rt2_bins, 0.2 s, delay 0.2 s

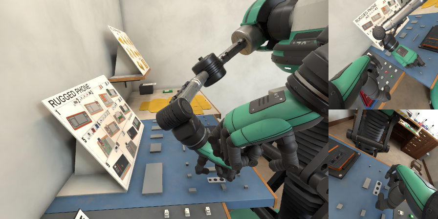R 393 56 24, -4 -13 -99, -94 35 -1, 29, tips 16 16 107, 16 78 107, 6 44 74, -10 40 66, -21 39 60. L 427 199 165, -11 -12 -99, -75 66 0, 36, tips 15 -12 112, 15 -82 113, 7 -43 75, -10 -40 66, -21 -39 60. Base. Camera 604 399 349, -22 -92 -32, -96 25 -8

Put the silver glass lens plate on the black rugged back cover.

0 128 128 128 128 128 128 178 128 128 128 128 128 128 128 128 128 128 128 128 128 128 128 128 128 128 128 128 128 159 128 128 128 128 128 128 128 128 128 128 128 128 128 128 128 128 128 128
